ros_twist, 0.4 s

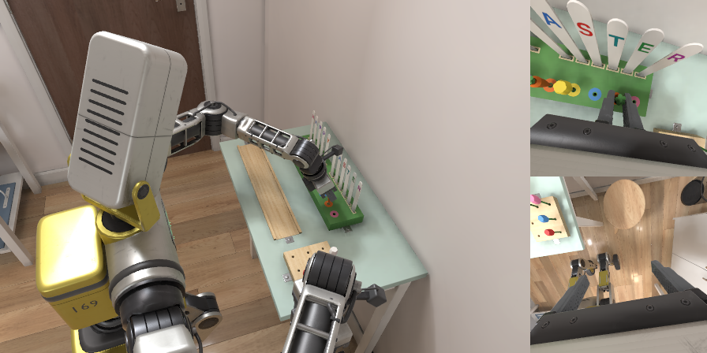R 298 -286 261, 0 0 -100, 0 -100 0, 110. L 583 134 76, 46 -7 -89, -7 -100 5, 16. Base. Camera 114 -502 947, 26 64 -72, 93 -37 1

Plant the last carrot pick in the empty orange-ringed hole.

right_twist: {linear: {x: 0.000, y: 0.000, z: 0.000}, angular: {x: 0.00, y: 0.00, z: 0.00}}
right_gripper: {position: 0.110}
left_twist: {linear: {x: 0.000, y: 0.000, z: -0.007}, angular: {x: 0.00, y: 0.01, z: 0.00}}
left_gripper: {position: 0.000}
cmd_vel: {linear: {x: 0.000, y: 0.000}, angular: {z: 0.000}}
